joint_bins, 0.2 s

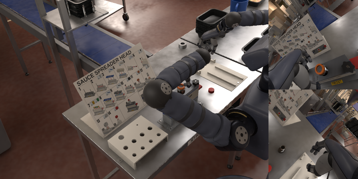R joints 139 68 -115 125 91 -70 44, 457 -247 176, 0 -1 -100, 97 23 0, 36, tips 15 22 124, 24 73 126, 7 73 125, -10 40 66, -21 39 59. L joints 139 32 -103 128 94 -83 99, 403 76 194, 0 0 -100, -99 -11 0, 27, tips 16 -18 107, 16 -75 107, 7 -44 65, -10 -41 57, -22 -41 52. Torso joints 623. Base. Camera -195 908 1070, 55 -51 -66, -73 -68 -9

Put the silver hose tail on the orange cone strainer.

113 115 125 135 122 153 126 102 128 128 128 128 128 128 128 128 128 128 128 128 128 128 128 133 156 127 126 131 122 97 77 128 128 128 128 128 128 128 129 131 128 128 131 128 128 129 129 128 128 128
